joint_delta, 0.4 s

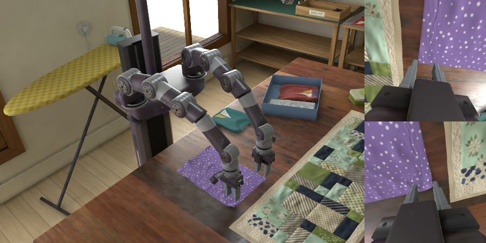R joints -11 82 11 39 -1 44 -81, 609 -87 50, 7 0 -100, 100 4 7, 38. L joints -7 80 14 38 1 47 -82, 594 123 44, 0 -1 -100, -100 -4 0, 38. Torso joints 825. Base. Camera 1403 -884 1214, -67 48 -56, 63 77 -9

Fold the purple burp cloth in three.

R513598440419510577460503 L488518506496499479534503 B500500500
